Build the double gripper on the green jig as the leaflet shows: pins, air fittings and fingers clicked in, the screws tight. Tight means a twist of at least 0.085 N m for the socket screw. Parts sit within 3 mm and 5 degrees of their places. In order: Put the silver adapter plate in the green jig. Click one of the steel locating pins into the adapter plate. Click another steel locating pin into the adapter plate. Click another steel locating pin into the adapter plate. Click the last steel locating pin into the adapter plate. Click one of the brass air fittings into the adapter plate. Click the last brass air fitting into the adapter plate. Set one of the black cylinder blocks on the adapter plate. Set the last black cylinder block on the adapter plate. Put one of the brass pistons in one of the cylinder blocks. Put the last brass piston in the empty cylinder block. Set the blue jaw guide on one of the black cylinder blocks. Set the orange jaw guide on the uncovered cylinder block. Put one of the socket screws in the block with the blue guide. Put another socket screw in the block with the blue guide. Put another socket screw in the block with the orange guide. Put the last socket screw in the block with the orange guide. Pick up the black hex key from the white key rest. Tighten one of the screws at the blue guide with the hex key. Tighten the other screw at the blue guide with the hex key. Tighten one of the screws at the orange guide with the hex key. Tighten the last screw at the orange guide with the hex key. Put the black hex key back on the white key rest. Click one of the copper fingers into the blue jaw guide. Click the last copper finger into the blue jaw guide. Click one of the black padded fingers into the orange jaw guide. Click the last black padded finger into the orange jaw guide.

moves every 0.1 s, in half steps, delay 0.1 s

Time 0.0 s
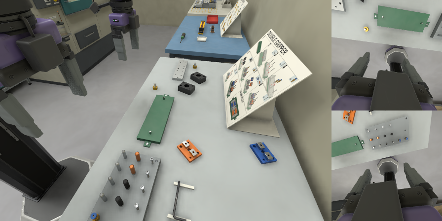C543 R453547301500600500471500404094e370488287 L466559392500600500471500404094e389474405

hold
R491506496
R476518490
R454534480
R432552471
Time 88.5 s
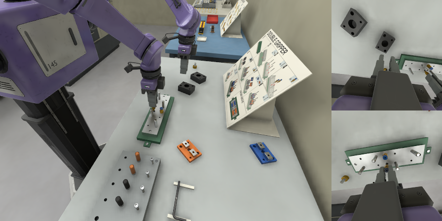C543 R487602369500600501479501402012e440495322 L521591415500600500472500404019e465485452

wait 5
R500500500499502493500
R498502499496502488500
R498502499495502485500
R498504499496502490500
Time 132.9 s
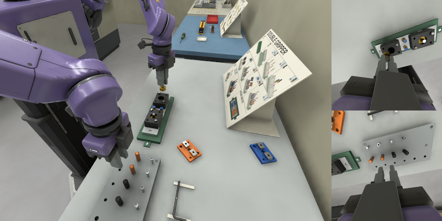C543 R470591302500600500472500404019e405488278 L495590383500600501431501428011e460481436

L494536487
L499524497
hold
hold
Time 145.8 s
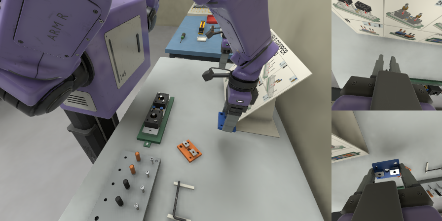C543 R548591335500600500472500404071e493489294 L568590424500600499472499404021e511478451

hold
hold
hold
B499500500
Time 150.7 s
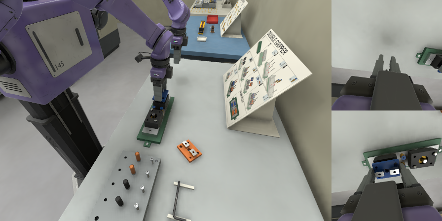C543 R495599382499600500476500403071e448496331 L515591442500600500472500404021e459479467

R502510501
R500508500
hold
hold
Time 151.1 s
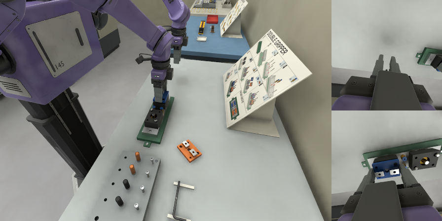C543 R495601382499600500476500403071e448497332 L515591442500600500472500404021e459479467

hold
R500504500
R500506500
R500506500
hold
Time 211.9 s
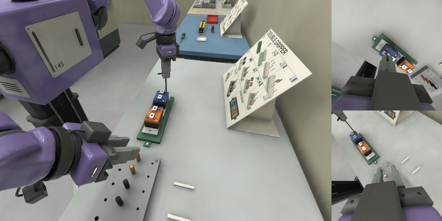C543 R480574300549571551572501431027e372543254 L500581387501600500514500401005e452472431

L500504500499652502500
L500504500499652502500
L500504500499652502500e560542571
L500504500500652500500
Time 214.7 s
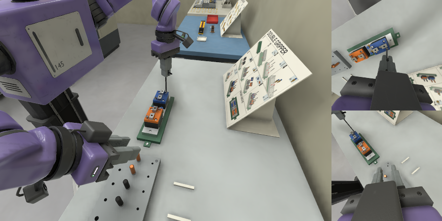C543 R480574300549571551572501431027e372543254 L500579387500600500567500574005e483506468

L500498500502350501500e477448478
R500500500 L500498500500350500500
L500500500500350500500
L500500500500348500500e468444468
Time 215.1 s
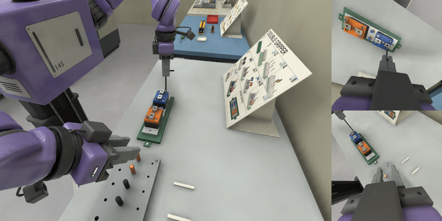C543 R480574300549571551572501431027e372543254 L500579387500600500475500597005e478495463

L500498500500348500500
L500498500500348500500
L500500500500350500500e458446455
L502500501500350500500
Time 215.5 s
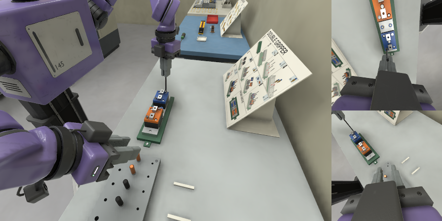C543 R480574300549571551572501431027e372543254 L500579387500600500409500540005e471485456

L502500501499350502500
L502498501499350502500
L500498500500350500500e449458439
L500498500500350500500
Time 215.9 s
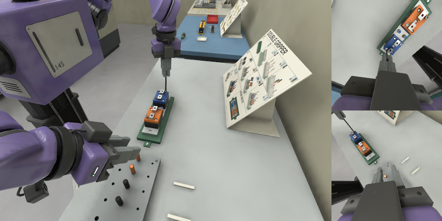C543 R480574300549571551572501431027e372543254 L500579387500600500407500464005e465479449

L499500502500350500500
L501500503500350500500
L501500503500350500500
L502498501500350500500
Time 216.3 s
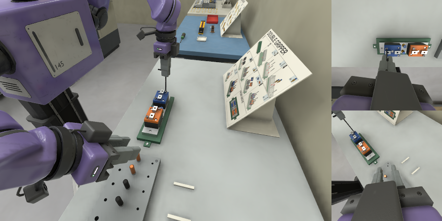C543 R480574300549571551572501431027e372543254 L500579387500600500480500402005e453472434

L500498500500354500500
L500498500500374500500
L500500500500402500500e478500470
L500504500498440499500
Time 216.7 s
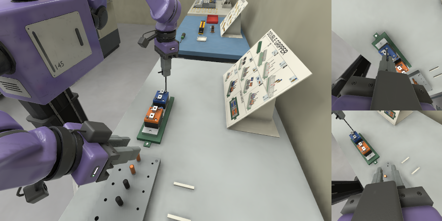C543 R480574300549571551572501431027e372543254 L500579387500600500551500414005e446471425

L502506501e510502508
L501508503
L500508500
L500508500
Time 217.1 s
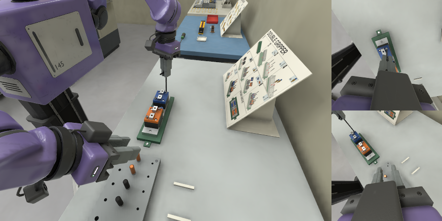C543 R480574300549571551572501431027e372543254 L500580387501600500572499431005e446471424

L498508499
L500508500
L499510502
hold
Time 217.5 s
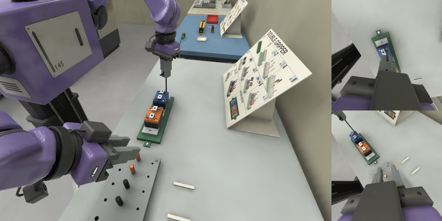C543 R480574300549571551572501431027e372543254 L500580387501600500572499431005e447472424

hold
L500510500501500503500
hold
hold
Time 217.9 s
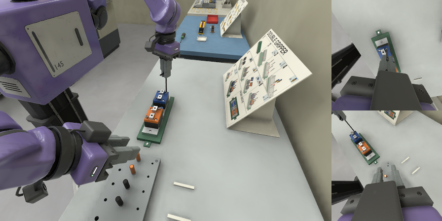C543 R480574300549571551572501431027e372543254 L500580387501600499572499431005e447472424

hold
L499502502
L499492502
L499484502
L500478500
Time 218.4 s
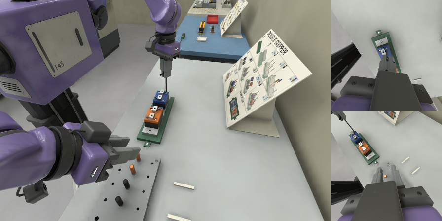C543 R480574300549571551572501431027e372543254 L500580387500600500572500431005e447471424

hold
hold
L500498500
hold
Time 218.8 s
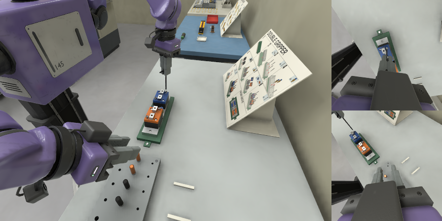C543 R480574300549571551572501431027e372543254 L500578387500600500572500431005e446471425

hold
hold
hold
hold
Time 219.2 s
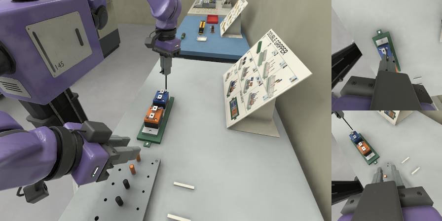C543 R480574300549571551572501431027e372543254 L500577387500600500572500431005e446471425

hold
L500508500
L500514500503500499500
L498518499
L500516500
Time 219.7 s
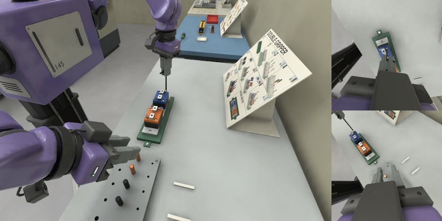C543 R480574300549571551572501431027e372543254 L500579387500600501572500431005e446471424

L500512500
L499510502
hold
hold
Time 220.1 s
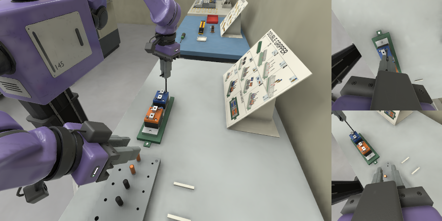C543 R480574300549571551572501431027e372543254 L500581387501600501572500431005e447472423

L500502500
hold
hold
L500502500500524500500
L500504500500554500500
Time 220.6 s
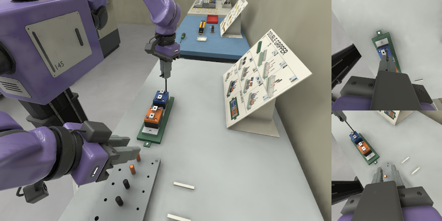C543 R480574300549571551572501431027e372543254 L500581387501600501572500431005e447472423

L500504500499594502500
L499504502499624502500
L499504502499642502500e556512574
L500504500499650502500
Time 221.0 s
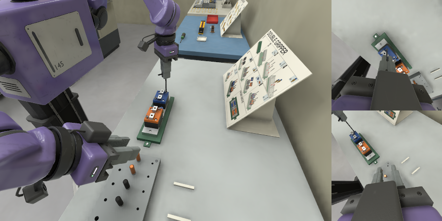C543 R480574300549571551572501431027e372543254 L500581387501600501524500403005e453472432

L500504500499652502500
L500504500499652502500
L500504500499652502500e559538573
L500504500500652500500
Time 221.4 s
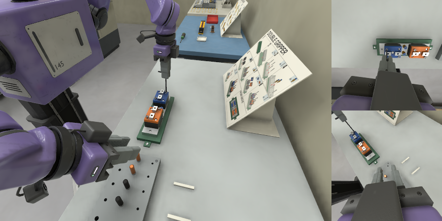C543 R480574300549571551572501431027e372543254 L500581387501600500449501414005e460475441

L500504500500652500500e559552569
L500504500500652500500
L500504500499652502500
L500504500499652502500
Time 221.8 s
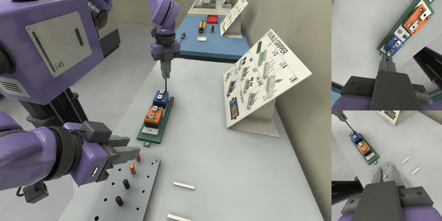C543 R480574300549571551572501431027e372543254 L500581387501600500401501485005e469483452

L500504500499652502500e545564550
L500504500497652501500
L500504500497652501500
L500504500497652501500
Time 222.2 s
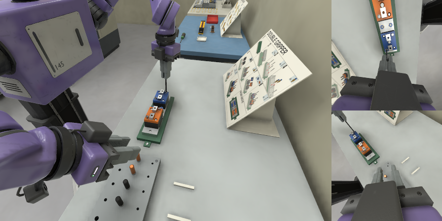C543 R480574300549571551572501431027e372543254 L500581387500600500426500568005e477493460

L500504500500652500500e531560530
L500504500500652500500
L500504500499652502500
L500504500499652502500
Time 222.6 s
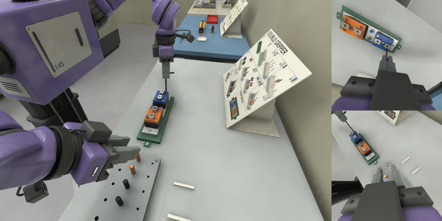C543 R480574300549571551572501431027e372543254 L500581387500600501506499600005e482502465

L500504500499652502500e520556519
L500504500499648502500
L500504500499626502500
L500502500499600502500
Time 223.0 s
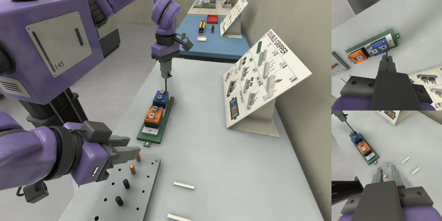C543 R480574300549571551572501431027e372543254 L500581387500600501587500550005e486512468

L499494502498562499500
L497484501498526499500
L500482500500486500500
L498486499500450500500e494484498
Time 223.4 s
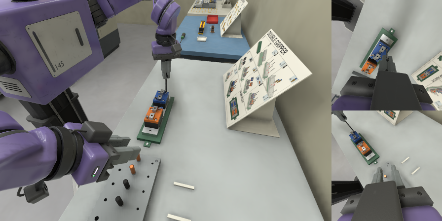C543 R481574300549571551572501431027e372543254 L500580387500600500598500518005e486513469

L498496499500410500500e491476494
L500498500500378500500
L500500500499358502500
L500498500500352500500e482450486
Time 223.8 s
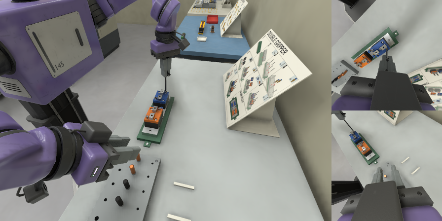C543 R480574300549571551572501431027e372543254 L500579387500600501582500558005e485510468

L500498500500350500500
L500498500500350500500
L500500500500348500500e474448479
L500500500500348500500
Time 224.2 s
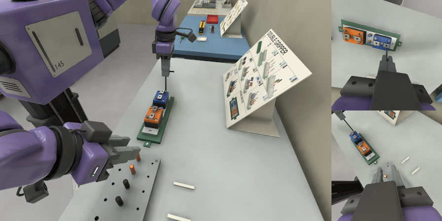C543 R480574300549571551572501431027e372542254 L500579387499600500508500600005e481501466

L500500500500350500500
L500498500500350500500e466444467
L500498500500350500500
L500498500500350500500
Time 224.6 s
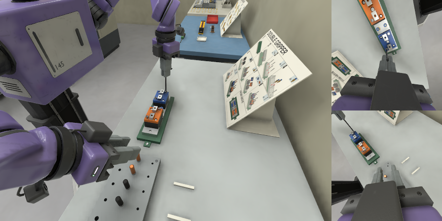C543 R480574300549571551572501431027e372543254 L500579387500600499420500560005e474489459

L502500501500350500500
L500500500500348500500e452448447
L502500501500348500500
L500498500500350500500
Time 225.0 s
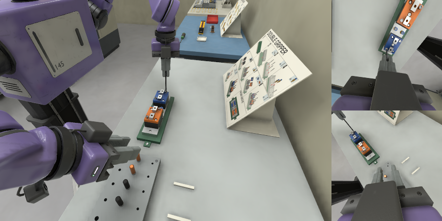C543 R480574300549571551572501431027e372543254 L500579387501600500401501486005e468482452

L502498501500350500500
L502498501500350500500
L502500501498350499500e447474434
L502500501498350499500
